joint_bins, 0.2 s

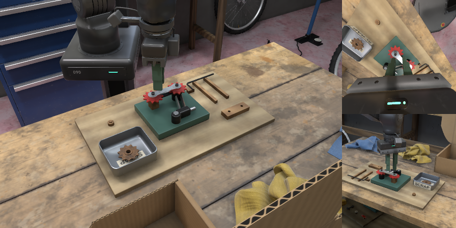R joints -36 33 85 0 62 133, 494 236 100, 0 0 -100, -99 11 -1, 18. Torso joints 426. Camera 1066 269 491, -76 -1 -65, -1 100 0

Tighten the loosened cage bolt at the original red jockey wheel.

125 128 127 128 129 55 42 128
